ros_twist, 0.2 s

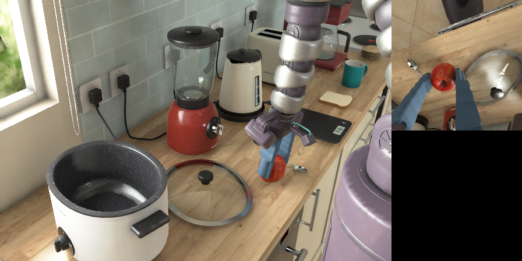R 387 -218 57, 16 -2 -99, 16 99 1, 70. Camera 19 685 761, 47 -72 -52, -83 -55 1

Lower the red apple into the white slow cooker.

twist: {linear: {x: 0.003, y: 0.000, z: 0.119}, angular: {x: 0.00, y: 0.00, z: 0.00}}
gripper: {position: 0.067}
